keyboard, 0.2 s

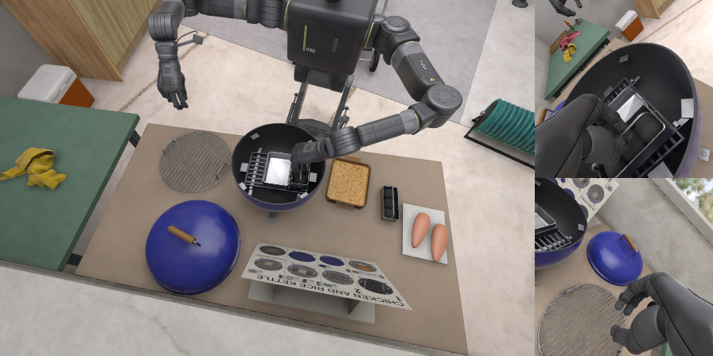R -310 672 647, 0 100 1, 0 1 -100, 21, tips 15 29 124, 24 64 125, 6 65 126, -10 40 66, -21 39 59. L 101 793 461, -1 100 -1, 94 0 -34, 0, tips 14 -48 122, 21 -52 126, 4 -50 124, -12 -46 121, -28 -49 110. Base. Camera 973, -3 89 45, 100 3 0

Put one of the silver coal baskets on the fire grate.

L> f1 e1
